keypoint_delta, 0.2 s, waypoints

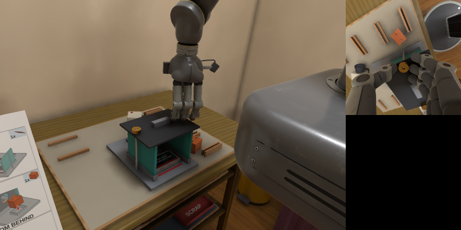R 50 327 677, 0 100 0, 21 0 -98, 28, tips 0 -27 176, 30 25 178, 0 25 178, -30 25 178. Base. Camera 504, 3 45 89, 100 -7 0

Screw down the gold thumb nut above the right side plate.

R500499500502501496499501505t500504500i500496500m500497500r500496500 B500500500
